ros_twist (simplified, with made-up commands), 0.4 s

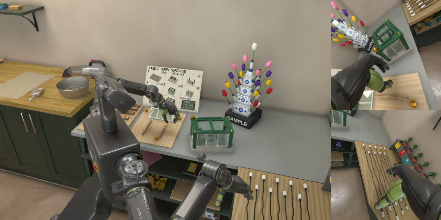R 333 -418 254, 0 0 -100, 100 0 0, 96, tips 15 -12 123, 21 106 124, 4 106 125, -13 107 122, -28 104 102. L 446 275 146, 1 1 -100, -92 38 -1, 31, tips 15 -24 124, 24 -70 125, 6 -70 125, -10 -40 66, -22 -40 59. Base. Camera -181 -924 1065, 38 76 -53, 89 -45 -1

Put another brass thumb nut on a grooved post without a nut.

right_twist: {linear: {x: -0.001, y: 0.001, z: 0.001}, angular: {x: 0.00, y: 0.00, z: 0.00}}
right_gripper: {position: 0.096}
right_thumb: {thumb_x: 0.000, thumb_y: 0.000, thumb_z: 0.000}
right_index: {index_x: 0.000, index_y: 0.000, index_z: 0.000}
right_middle: {middle_x: 0.000, middle_y: 0.000, middle_z: 0.000}
right_ring: {ring_x: 0.000, ring_y: 0.000, ring_z: 0.000}
right_little: {little_x: 0.000, little_y: 0.000, little_z: 0.000}
left_twist: {linear: {x: -0.147, y: 0.054, z: -0.133}, angular: {x: 0.01, y: 0.02, z: -0.50}}
left_gripper: {position: 0.030}
left_thumb: {thumb_x: 0.000, thumb_y: 0.000, thumb_z: 0.000}
left_index: {index_x: 0.000, index_y: 0.000, index_z: 0.000}
left_middle: {middle_x: 0.000, middle_y: 0.000, middle_z: 0.000}
left_ring: {ring_x: 0.000, ring_y: 0.000, ring_z: 0.000}
left_little: {little_x: 0.000, little_y: 0.000, little_z: 0.000}
cmd_vel: {linear: {x: 0.000, y: 0.000}, angular: {z: 0.000}}
